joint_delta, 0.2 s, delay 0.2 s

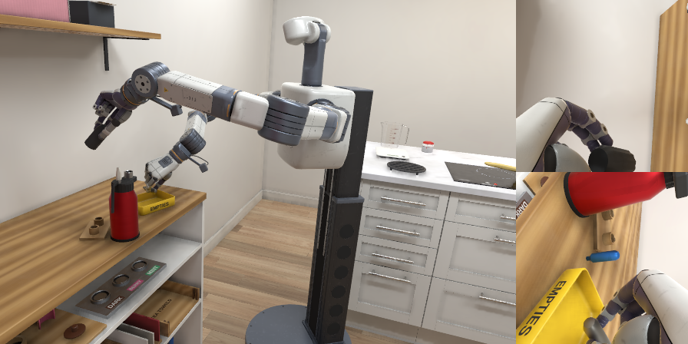R joints 81 28 -101 107 29 -71 41, 587 -65 72, 36 -41 -84, 75 66 0, 4, tips 15 34 124, 15 61 125, 7 45 63, -10 43 56, -22 42 51. L joints 102 49 -89 82 110 -44 -59, 705 209 333, 61 -2 -79, -21 96 -18, 27, tips 15 -26 124, 23 -68 125, 6 -68 125, -10 -43 56, -22 -42 51. Torso joints 723. Base. Camera 567 1256 546, -25 -92 -29, -97 25 6

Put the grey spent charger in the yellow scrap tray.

R459504485468454540506496t501511497i502490497m500500500r500500500l500500500 L500500500500500500500485t501485496i499509498m500507497r500500500l501500500 B500500500
